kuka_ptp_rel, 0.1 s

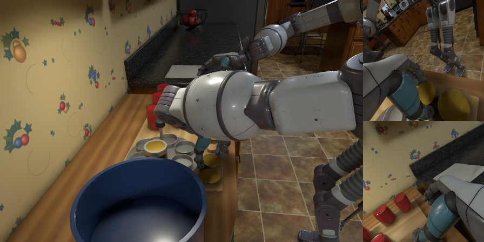R joints 80 48 -84 127 3 -65 144, 668 -11 124, 41 70 -58, 86 -51 0, 78, tips 21 9 153, 29 107 154, 6 107 154. L joints 92 78 -91 100 122 -78 -105, 505 446 33, -1 -3 -100, 45 89 -3, 65, tips 22 -15 153, 34 -100 155, 9 -101 155. Torso joints 494. Base. Camera 312 1083 551, 36 -79 -50, -92 -40 -4

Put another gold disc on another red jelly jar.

R: PTP_REL {A1 0.02, A2 -0.07, A3 -0.01, A4 -0.11, A5 0.05, A6 0.02, A7 -0.03}
R: GRIP(77.4)
L: PTP_REL {A1 -0.06, A2 0.04, A3 0.02, A4 -0.13, A5 0.14, A6 0.15, A7 0.12}
L: GRIP(54.4)
L: SET_thumb({thumb_x 0.0, thumb_y 0.9, thumb_z 0.0})
L: SET_index({index_x 0.0, index_y 1.0, index_z 0.0})
L: SET_middle({middle_x 0.0, middle_y 1.3, middle_z 0.0})
